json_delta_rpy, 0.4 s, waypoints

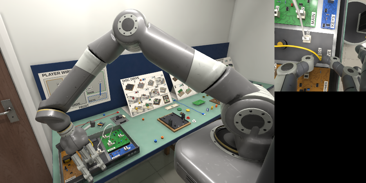R 445 388 882, -1 -31 -95, -100 -9 4, 3, tips 0 -14 175, 30 94 176, 0 12 177, -30 100 174. Base. Camera -79 402 1380, 82 -44 -37, -49 -87 -5

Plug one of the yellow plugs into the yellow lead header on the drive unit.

{"arm": {"position": {"x": 0.2, "y": -1.0, "z": -6.3}, "grip": 0.00, "thumb": {"thumb_x": 0.0, "thumb_y": 16.4, "thumb_z": -7.2}, "index": {"index_x": 0.0, "index_y": -0.1, "index_z": 0.1}, "middle": {"middle_x": 0.0, "middle_y": -30.7, "middle_z": -16.9}, "ring": {"ring_x": 0.0, "ring_y": -0.3, "ring_z": 0.2}}}
